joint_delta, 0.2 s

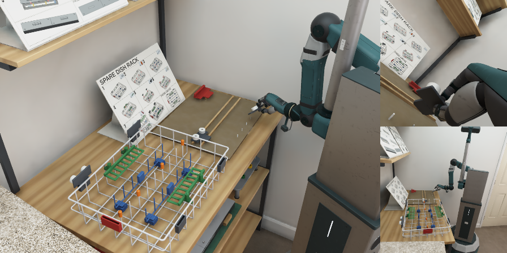R joints -98 62 126 -92 -1, -27 526 93, -8 72 -69, -11 68 73, 0, tips 15 39 123, 16 54 124, 7 44 64. Torso joints 752. Base. Camera -1061 -453 998, 46 67 -58, 82 -57 0

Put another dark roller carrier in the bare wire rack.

R531413557627612500t501507498i501494497m500500500 B500500500
